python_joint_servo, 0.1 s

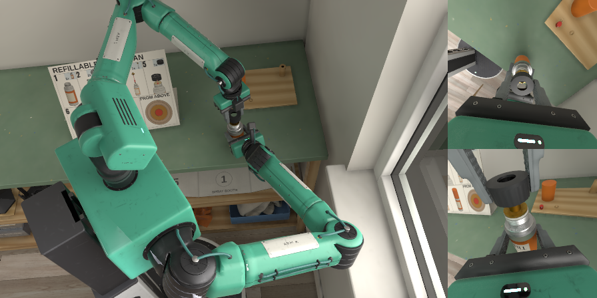R joints 69 18 -103 104 -144 14 -148, 468 192 93, 10 90 -42, 99 -12 -1, 57. L joints 110 47 -116 124 -85 73 -17, 469 196 188, 0 0 -100, 100 0 0, 45. Torso joints 712. Base. Camera 68 -533 1327, 22 48 -85, 84 -54 -8
right.servo_j([1.209, 0.316, -1.791, 1.816, -2.509, 0.243, -2.579])
right.gripper.move(0.057)
left.servo_j([1.920, 0.819, -2.026, 2.164, -1.483, 1.276, -0.294])
left.gripper.move(0.045)
torso.move(0.712)
base.move(0.000, 0.000, 0.000)

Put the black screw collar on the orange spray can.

right.servo_j([1.208, 0.317, -1.790, 1.817, -2.510, 0.243, -2.579])
right.gripper.move(0.047)
left.servo_j([1.880, 0.813, -2.042, 2.163, -1.531, 1.249, -0.278])
left.gripper.move(0.035)
base.move(0.000, 0.000, -0.001)
